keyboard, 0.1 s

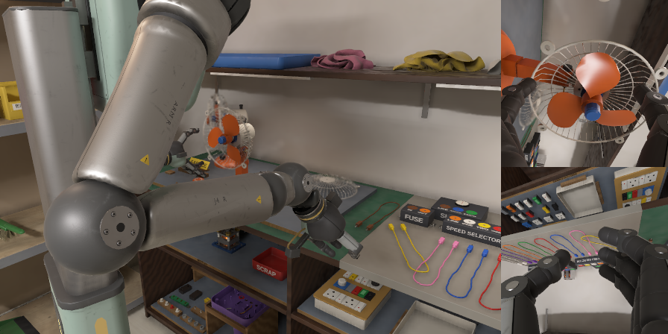R 189 422 720, 53 77 36, -56 0 83, 29, tips 0 -24 145, 23 23 147, 0 22 147, -23 23 147. L -204 379 1384, 64 2 77, -10 -99 10, 106, tips 0 63 145, 23 -103 129, 0 -60 147, -23 -103 129. Base. Camera 1369, -1 31 95, 100 2 0

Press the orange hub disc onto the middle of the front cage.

L> a19 f9 w12 k3 l2 x16 thumb 0 -1 0 middle 0 3 0
